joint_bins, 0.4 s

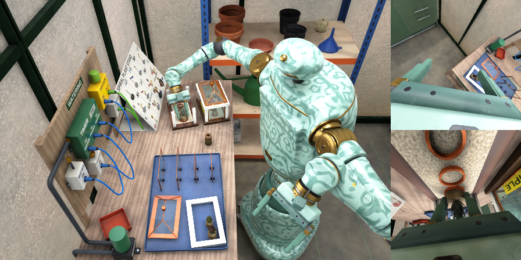R joints 57 81 -71 85 -75 83 55, 410 -424 42, 1 64 -77, -100 2 0, 40. L joints 19 85 31 128 124 -120 -88, 416 431 363, 63 9 -77, 27 -96 11, 110. Torso joints 297. Base. Camera 708 756 1154, -20 -67 -71, -94 34 -5

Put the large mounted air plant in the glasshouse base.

128 128 128 128 128 128 128 128 128 128 128 128 128 128 128 255 128 128 128 128
